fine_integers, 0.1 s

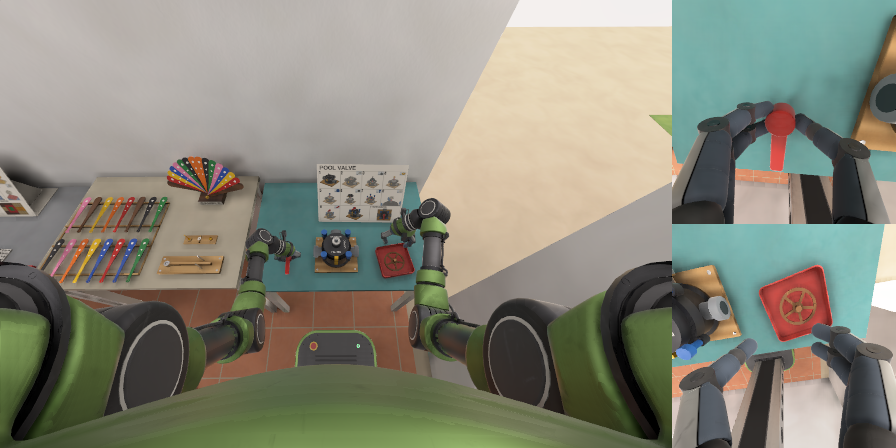R 497 -240 983, 0 0 -100, -8 -100 0, 60, tips 0 -39 145, 12 38 147, -12 38 147. L 489 214 837, 11 3 -99, 1 -100 -3, 21, tips 0 18 144, 12 -20 146, -12 -20 147. Base. Head 0 60. Camera 101 0 1819, 50 0 -87, 0 -100 0
49720,-24046,98255,31378,-1256,-35,5992,0,-3878,14531,1151,3831,14650,-1151,3816,14683,48867,21386,83750,-31106,-168,-1783,2066,0,1806,14371,1152,-1955,14621,-1152,-1985,14651,0,0,0,-11,10483

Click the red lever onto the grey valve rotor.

49704,-24072,98253,31382,-1256,-30,6025,0,-3816,14530,1151,3872,14634,-1151,3936,14682,49414,17799,89497,-31121,-172,-1502,594,0,-1495,12567,1152,898,13336,-1151,932,13263,8,0,0,-36,10490
